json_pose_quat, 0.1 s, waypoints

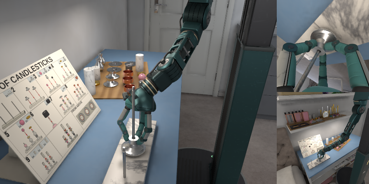R 265 459 820, 7 40 -91, -93 -30 -21, 25, tips 0 -24 152, 12 7 147, -21 12 152. Base. Camera 112 1040 1285, 21 -87 -45, -97 -24 1
{"arm": {"position": [0.265, 0.459, 0.820], "rotation": [0.191, -0.801, 0.560, 0.088], "gripper": 0.025, "thumb": [0.000, -0.024, 0.152], "index": [0.012, 0.007, 0.147], "middle": [-0.021, 0.012, 0.152]}, "base": [0.000, 0.000, 0.000]}

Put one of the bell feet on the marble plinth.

{"arm": {"position": [0.264, 0.458, 0.817], "rotation": [0.192, -0.801, 0.561, 0.087], "gripper": 0.010, "thumb": [-0.001, -0.011, 0.146], "index": [0.011, 0.003, 0.146], "middle": [-0.010, -0.003, 0.144]}}
